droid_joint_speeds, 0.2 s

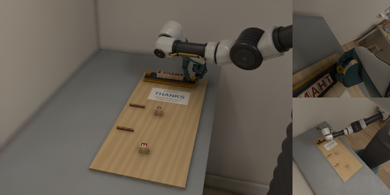R joints 47 24 33 -12 -106 129, 428 -545 45, 0 0 -100, -87 -49 0, 18, tips 14 31 124, 24 64 125, 5 63 124, -10 42 56, -22 42 51. Torso joints 398. Base. Camera 335 596 654, 20 -82 -53, -97 -25 1

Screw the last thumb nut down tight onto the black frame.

[-0.41, 0.00, 0.69, -0.08, -0.03, -0.53, 0.80, -0.018, -0.038, 0.008, 0.004, 0.031, 0.006, -0.002, 0.025, 0.006, 0.000, -0.006, 0.000, -0.002, -0.005, 0.000, 0.000, 0.000, 0.000, 0.00]
